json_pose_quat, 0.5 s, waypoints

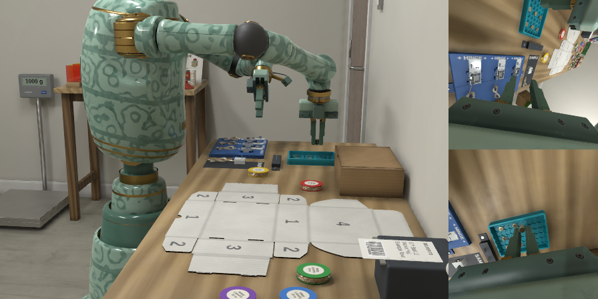R 567 -66 876, 0 6 -100, 100 0 0, 11. L 387 32 946, 0 -72 -70, 0 -70 72, 29. Base. Camera 517 -1730 1252, -13 96 -24, 99 13 0
{"right": {"position": [0.567, -0.066, 0.876], "rotation": [0.022, -0.705, -0.708, -0.024], "gripper": 0.011}, "left": {"position": [0.387, 0.032, 0.946], "rotation": [0.389, 0.921, 0.001, -0.002], "gripper": 0.029}, "base": [0.000, 0.000, 0.000]}

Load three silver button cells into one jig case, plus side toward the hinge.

{"right": {"position": [0.439, -0.022, 0.907], "rotation": [0.203, -0.676, -0.678, -0.206], "gripper": 0.008}, "left": {"rotation": [0.388, 0.922, 0.001, -0.002]}}
